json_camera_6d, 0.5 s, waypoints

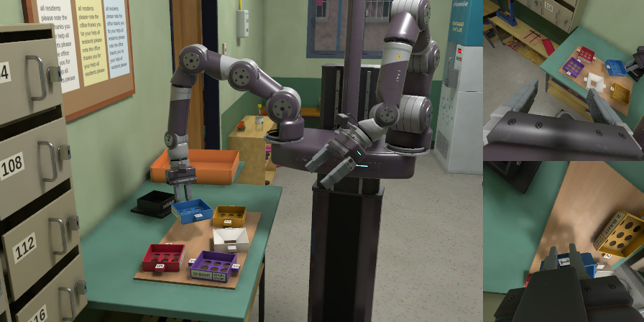R -196 145 1611, 10 99 13, 91 -15 40, 24. L 201 35 1220, -73 68 8, -24 -37 90, 94. Base. Camera 1515, 0 -95 -30
{"right": {"position": [-0.196, 0.145, 1.611], "rotation": [-0.411, -0.080, 0.908, 0.906, -0.148, 0.396], "gripper": 0.024}, "left": {"position": [0.201, 0.035, 1.220], "rotation": [-0.636, -0.638, -0.433, -0.245, -0.366, 0.898], "gripper": 0.094}, "base": [0.000, 0.000, 0.000]}

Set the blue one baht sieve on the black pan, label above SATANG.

{"right": {"position": [-0.240, 0.131, 1.638], "rotation": [-0.864, 0.064, 0.500, 0.459, -0.307, 0.833], "gripper": 0.014}, "left": {"position": [0.201, 0.035, 1.220], "rotation": [-0.636, -0.639, -0.434, -0.245, -0.366, 0.898], "gripper": 0.094}, "base": [0.000, 0.000, 0.000]}
